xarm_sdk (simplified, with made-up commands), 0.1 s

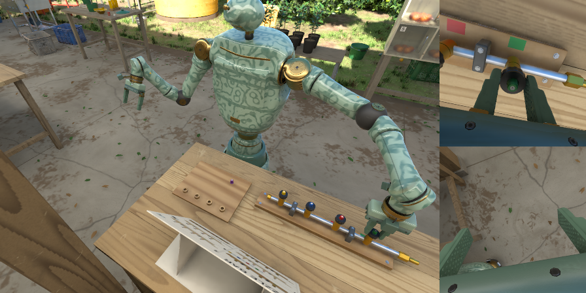R 409 -501 142, 48 0 -88, 0 -100 0, 110. L 388 700 102, 0 0 -100, -16 99 0, 30. Base. Camera 967 521 791, -59 -45 -67, -60 80 0
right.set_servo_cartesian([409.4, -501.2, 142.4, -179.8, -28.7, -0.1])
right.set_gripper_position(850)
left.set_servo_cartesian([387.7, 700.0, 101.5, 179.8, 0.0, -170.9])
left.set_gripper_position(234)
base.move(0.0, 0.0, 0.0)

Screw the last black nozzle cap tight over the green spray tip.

right.set_servo_cartesian([409.2, -501.4, 142.4, -179.8, -28.8, -0.1])
left.set_servo_cartesian([387.1, 700.3, 102.2, 179.8, 0.0, -170.9])
left.set_gripper_position(343)
